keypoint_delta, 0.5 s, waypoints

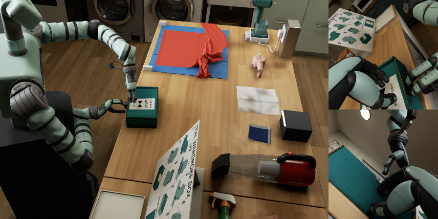R -170 1032 1148, 92 38 9, 37 -93 4, 23, tips 13 22 105, 18 57 106, 3 57 105. L -132 966 1146, 0 100 0, -29 0 96, 22, tips 13 -22 104, 17 -57 105, 4 -57 105. Base. Camera 1966, 1 67 74, 100 -2 0

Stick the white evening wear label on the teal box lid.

R466483491493513499504491500t500492500i500508500m500508500 L503477535497499507501499495t500503500i500497500m500496500 B500500500
